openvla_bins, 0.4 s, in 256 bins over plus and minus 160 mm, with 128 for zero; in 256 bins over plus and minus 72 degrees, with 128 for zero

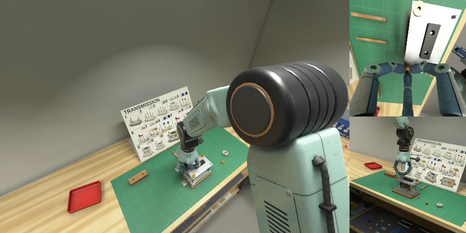R 52 234 699, 0 75 66, 24 64 -73, 10, tips 0 -13 132, 11 7 133, -11 7 132. Base. Camera 725, 0 -75 -66

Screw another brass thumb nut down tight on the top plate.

128 129 128 128 182 175 0 128 128 128 128 128 128 128 128 128 128 128 128
